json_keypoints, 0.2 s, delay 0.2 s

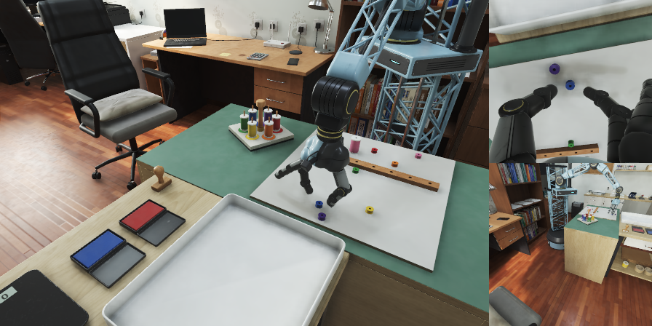R 659 578 838, 0 -1 -100, 50 -87 1, 48, tips 0 -36 176, 30 125 157, 0 35 178, -30 125 157. Base. Camera 1014 1182 1390, -19 -81 -56, -97 24 -2
{"arm": {"points": [659.2, 578.6, 957.6, 642.4, 607.4, 837.5, 676.0, 548.5, 837.8], "thumb": [0.0, -36.5, 175.7], "index": [30.3, 124.6, 156.9], "middle": [0.0, 34.7, 178.2], "ring": [-30.3, 125.0, 156.7]}, "base": [0.0, 0.0, 0.000]}

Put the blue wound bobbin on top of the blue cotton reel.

{"arm": {"points": [658.7, 577.3, 955.1, 642.1, 606.0, 835.0, 675.3, 547.9, 835.2], "thumb": [0.0, -35.1, 175.7], "index": [30.3, 124.2, 157.4], "middle": [0.0, 32.7, 178.1], "ring": [-30.3, 124.9, 156.8]}}
